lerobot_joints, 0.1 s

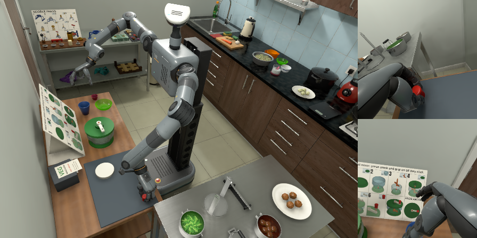R joints 22 103 -37 115 -100 27 -116, 529 -279 1053, 16 46 -88, 95 -32 0, 90, tips 17 -7 124, 28 100 125, 6 100 125, -13 40 66. L joints 76 72 -122 86 -114 67 -21, 443 493 830, 14 11 -98, 37 -93 -5, 14, tips 16 -31 123, 25 -61 125, 6 -61 124, -13 -40 63. Torso joints 733. Base. Camera 697 1022 1892, -45 -60 -66, -86 50 12
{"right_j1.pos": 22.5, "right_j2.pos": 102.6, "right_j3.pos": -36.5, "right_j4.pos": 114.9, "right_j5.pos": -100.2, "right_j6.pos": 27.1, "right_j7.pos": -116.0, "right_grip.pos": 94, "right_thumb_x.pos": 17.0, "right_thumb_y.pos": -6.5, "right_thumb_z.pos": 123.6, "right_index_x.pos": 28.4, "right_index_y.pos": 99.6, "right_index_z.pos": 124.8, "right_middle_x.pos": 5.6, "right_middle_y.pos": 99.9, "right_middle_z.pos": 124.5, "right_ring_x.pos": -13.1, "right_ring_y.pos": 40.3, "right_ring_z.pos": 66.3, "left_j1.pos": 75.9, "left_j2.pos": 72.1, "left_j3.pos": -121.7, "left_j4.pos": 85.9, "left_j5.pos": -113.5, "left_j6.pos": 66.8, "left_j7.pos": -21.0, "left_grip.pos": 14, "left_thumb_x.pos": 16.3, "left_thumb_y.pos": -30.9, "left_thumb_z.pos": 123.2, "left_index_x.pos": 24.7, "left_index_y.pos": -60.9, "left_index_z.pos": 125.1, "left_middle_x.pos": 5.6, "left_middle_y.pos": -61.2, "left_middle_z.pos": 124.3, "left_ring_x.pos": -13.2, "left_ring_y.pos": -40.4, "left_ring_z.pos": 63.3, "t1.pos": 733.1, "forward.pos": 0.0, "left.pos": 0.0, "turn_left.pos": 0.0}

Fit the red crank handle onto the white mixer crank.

{"right_j1.pos": 22.5, "right_j2.pos": 102.6, "right_j3.pos": -36.5, "right_j4.pos": 114.9, "right_j5.pos": -100.2, "right_j6.pos": 27.1, "right_j7.pos": -116.0, "right_grip.pos": 94, "right_thumb_x.pos": 17.2, "right_thumb_y.pos": -7.1, "right_thumb_z.pos": 123.6, "right_index_x.pos": 28.3, "right_index_y.pos": 99.6, "right_index_z.pos": 124.9, "right_middle_x.pos": 5.6, "right_middle_y.pos": 100.1, "right_middle_z.pos": 124.5, "right_ring_x.pos": -13.3, "right_ring_y.pos": 40.3, "right_ring_z.pos": 65.7, "left_j1.pos": 75.9, "left_j2.pos": 72.2, "left_j3.pos": -121.7, "left_j4.pos": 85.9, "left_j5.pos": -113.5, "left_j6.pos": 66.8, "left_j7.pos": -21.0, "left_grip.pos": 0, "left_thumb_x.pos": 22.0, "left_thumb_y.pos": -67.6, "left_thumb_z.pos": 106.0, "left_index_x.pos": 22.7, "left_index_y.pos": -38.8, "left_index_z.pos": 115.9, "left_middle_x.pos": 5.6, "left_middle_y.pos": -45.5, "left_middle_z.pos": 116.0, "left_ring_x.pos": -13.2, "left_ring_y.pos": -40.4, "left_ring_z.pos": 61.1, "t1.pos": 733.1, "forward.pos": 0.1, "left.pos": 0.0, "turn_left.pos": 0.0}
